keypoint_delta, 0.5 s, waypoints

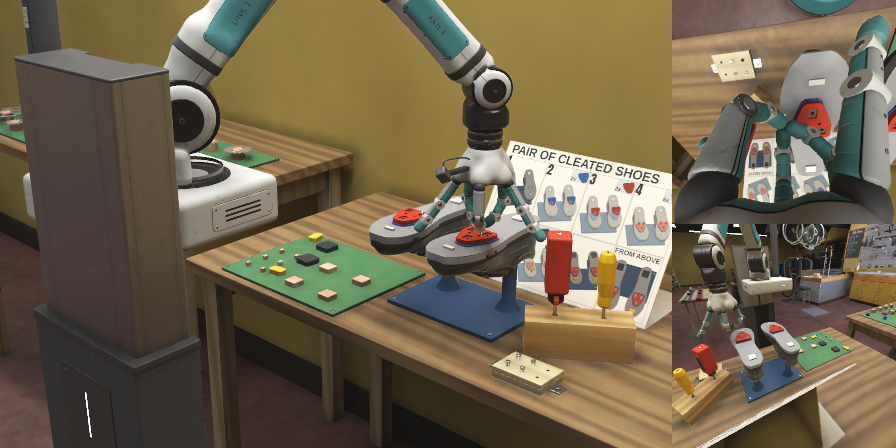R 246 584 1542, 0 100 0, 27 0 96, 4, tips 0 -8 132, 104 -34 137, 7 8 133, -7 9 133, -103 -34 137. Base. Camera 809, -1 35 94, 100 2 0

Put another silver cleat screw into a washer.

R496506577500501505498500497t500502499i504499497m498499499r501499500l496499496
